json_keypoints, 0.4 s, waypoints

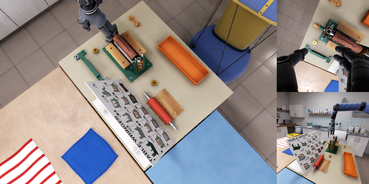R 801 -462 215, 1 0 -100, -24 97 0, 84, tips 0 -59 177, 15 48 177, -15 46 177. Base. Camera 1065 19 1107, -18 -18 -97, -63 77 -3
{"arm": {"points": [799.9, -461.6, 334.8, 813.3, -512.3, 215.1, 787.9, -411.6, 214.6], "thumb": [0.0, -59.1, 177.1], "index": [15.2, 48.0, 177.5], "middle": [-15.2, 46.4, 177.1]}, "base": [0.0, 0.0, 0.000]}

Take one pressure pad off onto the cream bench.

{"arm": {"points": [738.6, -461.5, 336.7, 732.6, -496.5, 216.8, 743.7, -427.4, 216.5], "thumb": [0.0, -41.5, 167.3], "index": [15.2, 27.7, 160.3], "middle": [-15.2, 28.3, 160.6]}}
